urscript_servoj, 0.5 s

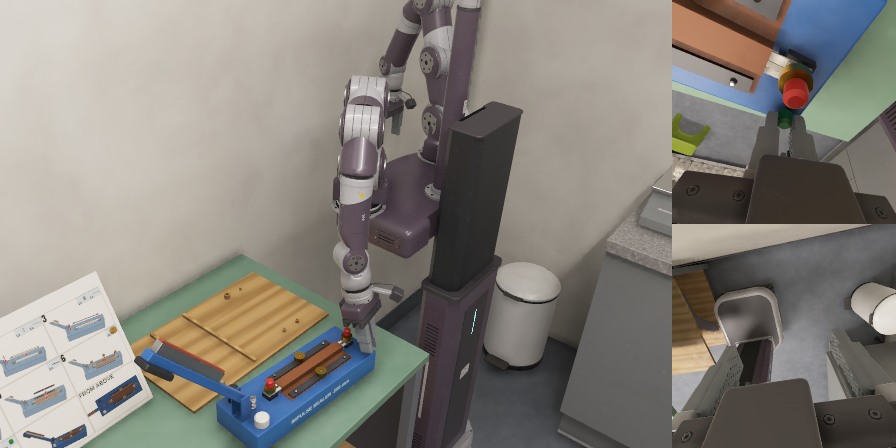R joints 20 18 -7 144 0 26 -20, 303 -279 252, 0 0 -100, 0 -100 0, 94. L joints 123 -6 85 89 -67 15 -47, -125 376 83, -26 -5 -96, 18 -98 0, 15. Torso joints 779. Base. Camera -788 1408 1127, 51 -69 -51, -78 -62 5
servoj([0.3567, 0.3058, -0.1281, 2.5099, 0.0006, 0.4552, -0.3574]) # right
rq_move(0) # right
servoj([2.1413, -0.1101, 1.4868, 1.5557, -1.1623, 0.2694, -0.8255]) # left
rq_move(216) # left
set_torso([0.779])
set_base([0.000, 0.000, 0.0000])

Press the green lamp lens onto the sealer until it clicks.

servoj([0.3555, 0.3067, -0.1271, 2.5111, 0.0001, 0.4519, -0.3557]) # right
servoj([2.1383, -0.0823, 1.4973, 1.5296, -1.1991, 0.2655, -0.7842]) # left
rq_move(255) # left
